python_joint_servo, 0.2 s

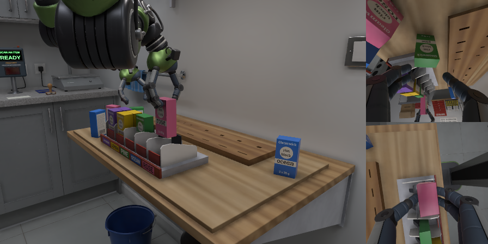R joints -52 9 98 -35 -95 -140, 393 63 206, -12 -27 -95, -99 3 11, 29, tips 0 -23 145, 12 23 146, -12 23 147. L joints 45 26 59 55 -89 124, 510 455 154, -9 -54 -84, 95 -31 10, 62, tips 0 40 146, 12 -39 146, -12 -39 147. Torso joints 837. Base. Camera -16 -538 338, 60 76 -25, 79 -62 0
right.servo_j([-0.912, 0.160, 1.707, -0.612, -1.653, -2.439])
right.gripper.move(0.029)
right.move_thumb(0.000, -0.023, 0.145)
right.move_index(0.012, 0.023, 0.146)
right.move_middle(-0.012, 0.023, 0.147)
left.servo_j([0.777, 0.446, 1.028, 0.952, -1.554, 2.173])
left.gripper.move(0.062)
left.move_thumb(0.000, 0.040, 0.146)
left.move_index(0.012, -0.039, 0.146)
left.move_middle(-0.012, -0.039, 0.147)
torso.move(0.837)
base.move(0.000, 0.000, 0.000)

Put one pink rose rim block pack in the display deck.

right.servo_j([-0.901, 0.160, 1.668, -0.600, -1.617, -2.424])
right.gripper.move(0.014)
right.move_thumb(0.000, -0.012, 0.142)
right.move_index(0.012, 0.015, 0.144)
right.move_middle(-0.012, 0.015, 0.144)
left.gripper.move(0.077)
left.move_thumb(0.000, 0.048, 0.146)
left.move_index(0.012, -0.048, 0.146)
left.move_middle(-0.012, -0.047, 0.147)
